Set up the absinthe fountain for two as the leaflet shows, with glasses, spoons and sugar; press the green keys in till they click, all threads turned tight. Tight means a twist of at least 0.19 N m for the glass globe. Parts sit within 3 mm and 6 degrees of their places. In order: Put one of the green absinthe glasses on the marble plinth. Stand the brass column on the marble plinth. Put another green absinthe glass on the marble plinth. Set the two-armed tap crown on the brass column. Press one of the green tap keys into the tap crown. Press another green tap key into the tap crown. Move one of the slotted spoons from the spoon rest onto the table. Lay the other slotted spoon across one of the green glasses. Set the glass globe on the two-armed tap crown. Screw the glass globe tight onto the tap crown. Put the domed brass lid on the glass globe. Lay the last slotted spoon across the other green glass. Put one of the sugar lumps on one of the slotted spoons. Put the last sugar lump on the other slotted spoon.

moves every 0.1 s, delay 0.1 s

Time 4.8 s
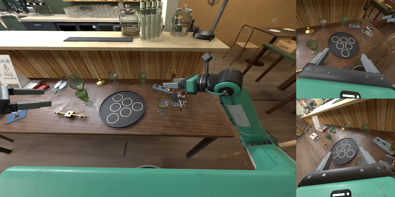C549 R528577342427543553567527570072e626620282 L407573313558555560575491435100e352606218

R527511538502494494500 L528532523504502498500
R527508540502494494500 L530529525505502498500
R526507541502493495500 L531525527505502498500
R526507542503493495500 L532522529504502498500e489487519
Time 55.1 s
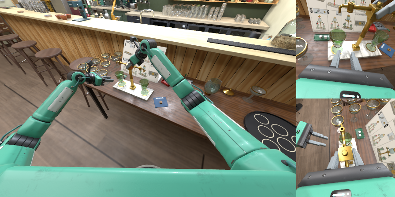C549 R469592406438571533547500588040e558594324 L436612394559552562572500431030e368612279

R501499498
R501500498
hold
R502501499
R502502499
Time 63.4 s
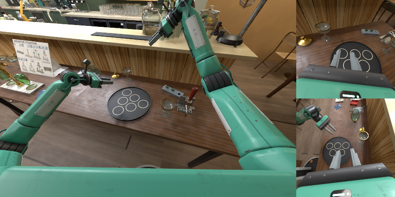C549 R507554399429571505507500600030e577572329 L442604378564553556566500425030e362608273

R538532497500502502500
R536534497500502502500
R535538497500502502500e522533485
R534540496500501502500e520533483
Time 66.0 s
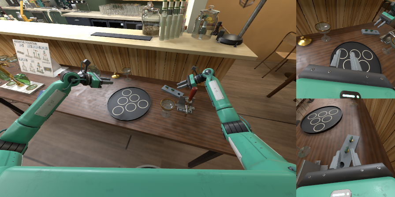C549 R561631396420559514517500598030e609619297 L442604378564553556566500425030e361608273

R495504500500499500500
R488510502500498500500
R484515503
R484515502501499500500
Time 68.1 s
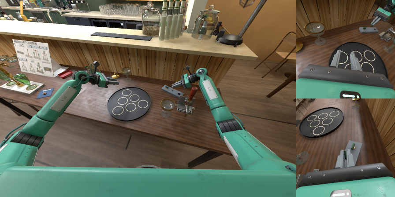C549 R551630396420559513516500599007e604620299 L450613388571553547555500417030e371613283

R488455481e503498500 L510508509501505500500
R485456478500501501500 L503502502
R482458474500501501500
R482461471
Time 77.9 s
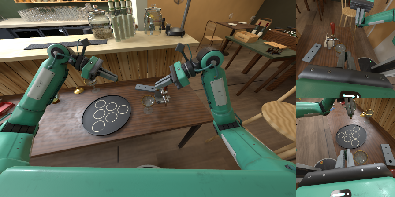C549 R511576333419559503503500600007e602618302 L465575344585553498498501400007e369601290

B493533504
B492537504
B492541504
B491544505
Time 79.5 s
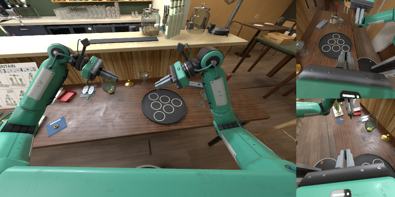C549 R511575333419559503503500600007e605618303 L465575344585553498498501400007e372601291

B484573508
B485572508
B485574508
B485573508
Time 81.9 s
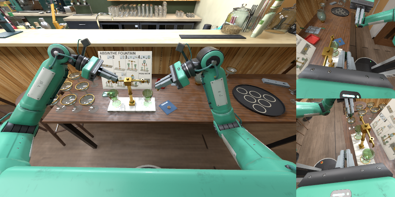C549 R512576333419559503503500600007e603618302 L465575344585553498498501400007e370601290

B495525503
B495522503
B497517502
B498513501
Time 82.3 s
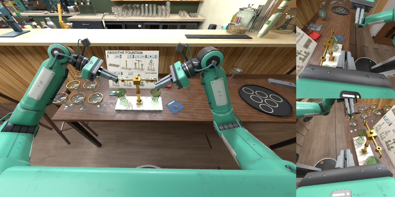C549 R512576333419559503503500600007e602618302 L465575344585553498498501400007e369601290

B498509501
B499505501
hold
hold
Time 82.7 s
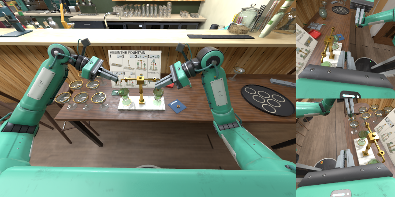C549 R512575333419559503503500600007e602619302 L465575344585553498498501400007e368601290

hold
hold
hold
R502499512 L503500512
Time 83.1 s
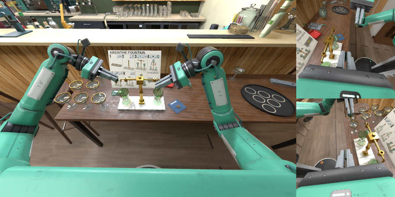C549 R511576333419559503503500600007e601618302 L465575344585553498498501400007e368601290

R504500526 L505502525
R505501538 L506503531
R505500543 L506503528499500500500
R504499538e492491510 L504500515
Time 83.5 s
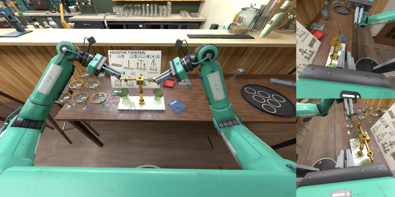C549 R513576345419559502503500600007e600616304 L466576355585553498497500400007e372601295

R503499529
R502499514 L500498498
R501499504
hold
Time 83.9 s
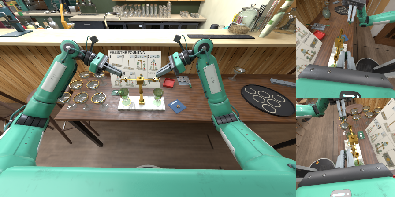C549 R514576356419559502503500600007e598613308 L467576357585553498497500400007e375600298

hold
hold
hold
L500499499
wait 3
R498502505 L504502504
R494505513 L507505510
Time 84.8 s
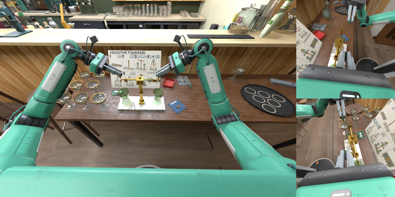C549 R514576356419559503503500600007e598613308 L467576358585553498497500400007e375600298

R492507517 L509507513
R493508517 L509509513
R495508513 L507508510
R496507508 L506506506
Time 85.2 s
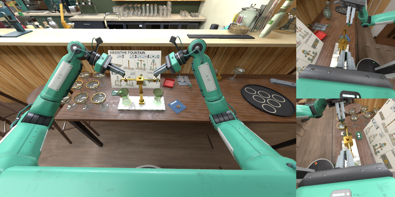C549 R511579363419559502503500600007e595612309 L470579363585553497497500400007e379601301

L503503502
R500501500
hold
hold
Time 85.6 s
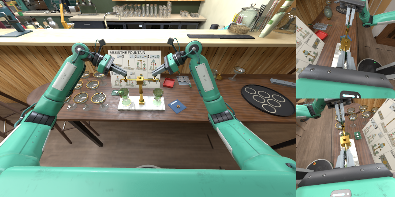C549 R510581366419559503503500600007e594612309 L471581365585553498497500400007e380602301

hold
R501501499 L501500499
R501503499
R501505499 L501501499
R500505498 L501503499
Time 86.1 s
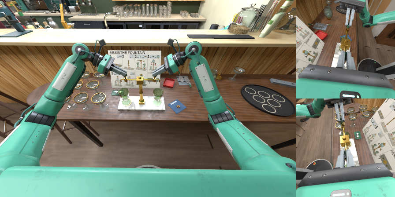C549 R510582366419559503503500600007e594613309 L471581365585553498497500400007e380602301

R500504498 L501505499
R501502499 L500505499
R501502499 L500504499
L501503499
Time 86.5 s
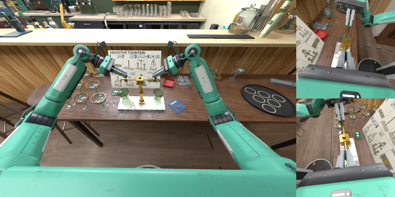C549 R510584366419559503503500600007e595614308 L471584365585553498497500400007e380603301

L501502499
R500500499
R500501499 L500500499
R501501499 L501501499
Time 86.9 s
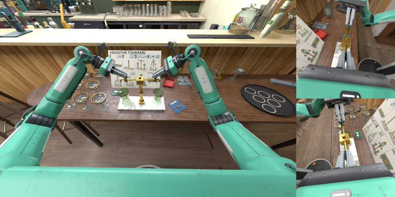C549 R510585366419559503503500600007e595614308 L471585365585553498497500400007e380603300

R501502499 L501502499
hold
R500499499 L500499499
hold
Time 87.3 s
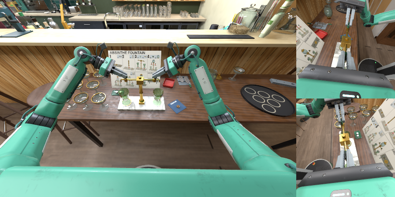C549 R510585366419559503503499600007e595615308 L471585365585553498497500400007e380604300

hold
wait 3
R501500499 L501500499
R501501499 L501501499
R500502499 L501502499
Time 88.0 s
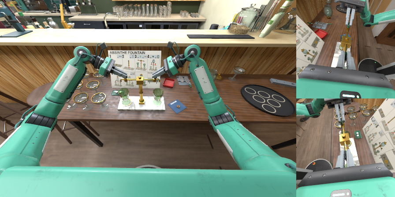C549 R510585366419559503503500600007e595614308 L471585365585553498497500400007e380603300

R500503499 L501503499
R500505499 L500505500
R500506500 L500506500
R500506500 L501506500
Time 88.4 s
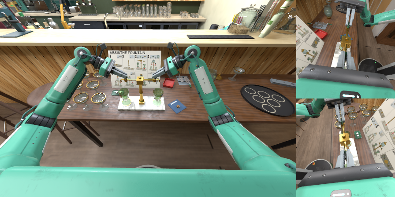C549 R510586366419558503503499600007e595615308 L471585365585553498497500400007e380604300

R500508500 L501507500
R500509500 L501509500
R500510500 L501510500
R500511501 L500511500
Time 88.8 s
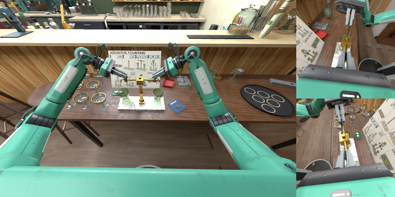C549 R510586366419558503503499600007e595615308 L471585366585552498497501400007e380604301

R500512501 L500512501
R500513501 L500513501
hold
hold
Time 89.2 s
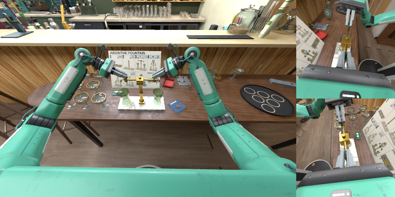C549 R510586367418557503503498600007e595616308 L471586366586551498497501400008e380605301

hold
R500500501500500500500 L500500501500500500500
hold
hold
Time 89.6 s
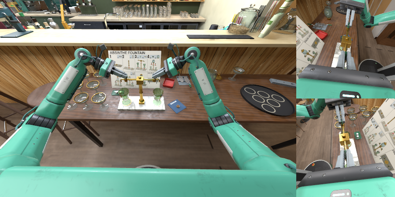C549 R510586366418557503503499600007e595616307 L471586366586551498497501400007e380605300

hold
hold
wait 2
R501499499 L500499499
hold
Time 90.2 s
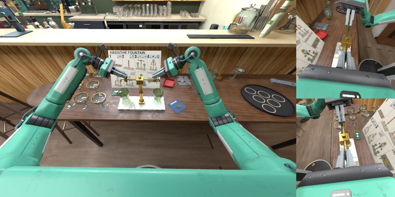C549 R510586366418557503503499600007e595616307 L471586365586551498497501400007e380605299

hold
hold
R501499499500500500523 L501499499500500500523
hold
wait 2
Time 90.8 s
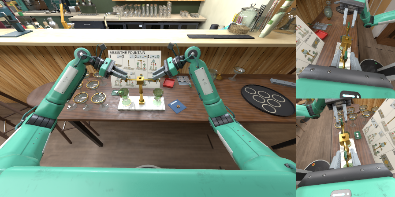C549 R510586366418557503503499600030e595616307 L471586365586551498497501400030e380605299

L499499499
R506500498499500499500 L493498498500500502500
R512498498499500498500 L486495499499500502506
R516488499 L479486502500498501500
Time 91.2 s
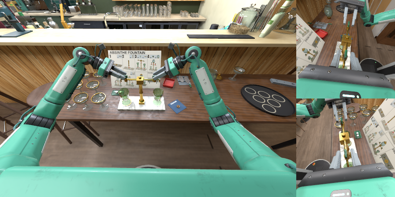C549 R511586366419558503503500600030e596615307 L469585365585553498497500400030e379604299

R518477499 L474477507500496501500
R515470498 L470472514500494501500
R510469499499499500500 L470470521500491501500
R505471500 L470469526500488502500
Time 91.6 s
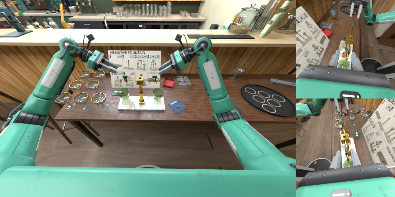C549 R518576365419559502503500600030e600610309 L457576370584554504505500400036e375598299

R501475499499500500500e494486511 L471470527500488502500
R500484498 L475474523500489502500
L480479518500491501500
R501499499 L489488510500495501500
